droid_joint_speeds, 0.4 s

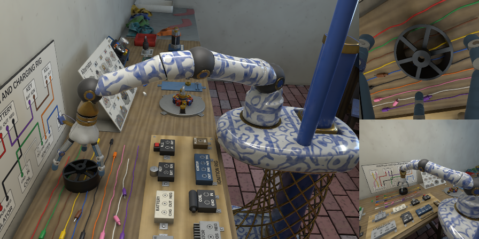R joints -35 66 -32 49 33 60 153, 692 260 85, 19 8 -98, -79 -58 -20, 142, tips 0 -80 147, 69 40 147, -69 40 147. Torso joints 583. Base. Camera 414 1062 743, -3 -86 -52, -100 0 5

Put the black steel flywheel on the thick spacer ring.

[0.02, 0.03, 0.01, -0.02, 0.01, -0.02, -0.01, 0.07, 0.000, 0.008, -0.001, -0.009, -0.007, 0.000, 0.008, -0.005, 0.000, 0.000, 0.000, 0.000, 0.000]
